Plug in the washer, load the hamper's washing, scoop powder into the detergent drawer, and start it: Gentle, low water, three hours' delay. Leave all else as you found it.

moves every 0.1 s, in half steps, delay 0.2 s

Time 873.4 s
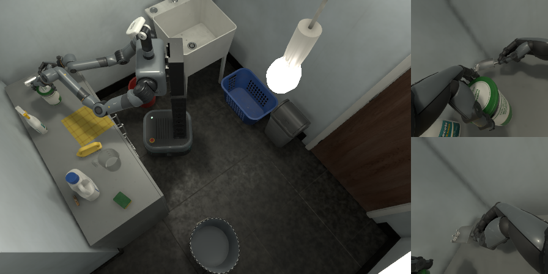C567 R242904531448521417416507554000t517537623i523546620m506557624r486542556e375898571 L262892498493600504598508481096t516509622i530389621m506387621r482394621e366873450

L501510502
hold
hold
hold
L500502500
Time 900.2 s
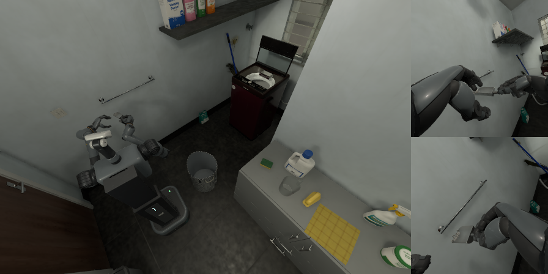C552 R297742507412523542545507589000t517537623i523546620m506557624r486542556e385795442 L276730487543570557506560421053t517488624i527418625m506419625r484418621e259784388

hold
hold
B502500499
B507500493
B516500485
L497502505 B525499476
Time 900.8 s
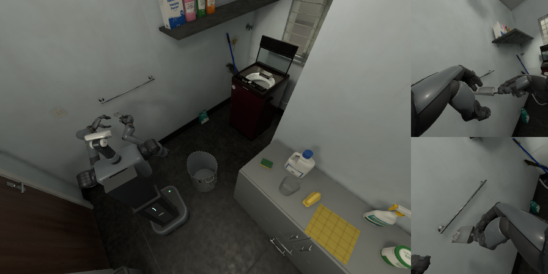C552 R297742508412523542545507589000t517537623i523546620m506557624r486542556e385795443 L276730487543570557506561421053t517488624i527418625m506419625r484418621e258784389

R499504509 L499504509 B533499469
R501504508 B540499463
B547498458
L501500502 B553498451
B558497446
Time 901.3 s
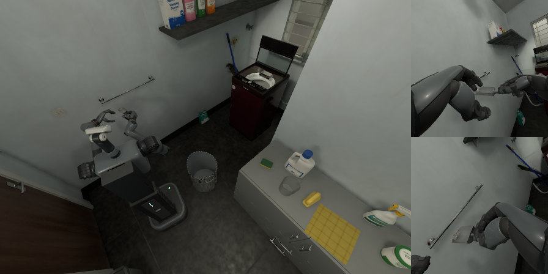C552 R305742527417523552554507584000t517537623i523546620m506557624r486542556e385795454 L281730509549570552497561420053t517488624i527418625m506419625r484418621e253784417

L502502506498500501500 B563497442
B566496438
L503500503 B569496436
R504500501 B571496435
B572496435
